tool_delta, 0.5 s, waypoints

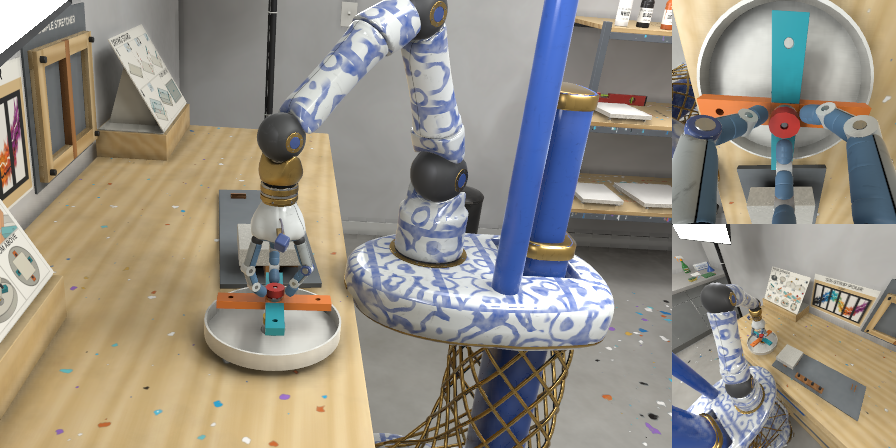R -61 514 976, 1 100 0, -93 1 37, 37, tips 0 -26 146, 23 13 146, -23 13 146. Base. Camera 1475, 3 38 93, 100 -8 0

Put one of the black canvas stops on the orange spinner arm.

R430528459500500500489t500506499i493496499m506496499 B500500500
